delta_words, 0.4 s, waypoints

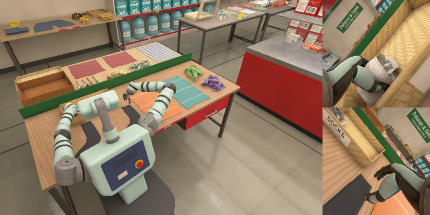R -273 967 1245, 0 100 0, -65 0 76, 50, tips 13 8 105, 17 71 105, 4 71 106. L -680 1037 1154, -8 98 16, 46 18 -87, 21, tips 13 -17 105, 17 -51 106, 3 -50 105. Base. Camera 1814, 0 64 77, 100 0 0

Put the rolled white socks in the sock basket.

R right 0 open 1t500500500i500499500m500500500 L right 0 open 60t500531496i500459496m500459498 B500500500
